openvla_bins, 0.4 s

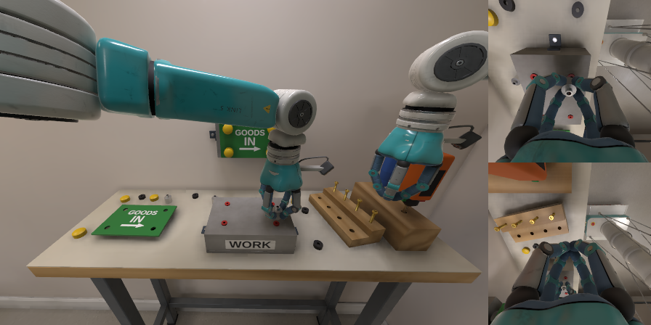R 283 59 317, 0 91 42, -72 29 -63, 1, tips 0 -7 123, 8 0 123, 0 7 123, -7 0 123. L 74 108 363, 1 91 43, 70 30 -65, 16, tips 0 14 123, 15 0 123, 0 -16 122, -15 0 122. Base. Head 0 25. Camera 348, 0 -91 -42

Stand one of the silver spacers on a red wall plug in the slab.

128 128 128 128 128 128 0 128 125 129 132 128 131 128 131 130 124 128 130 128 134 128 126 128 128 2 128 128 128 128 128 128 128 128 128 128 128 128 128 128 128 128 128
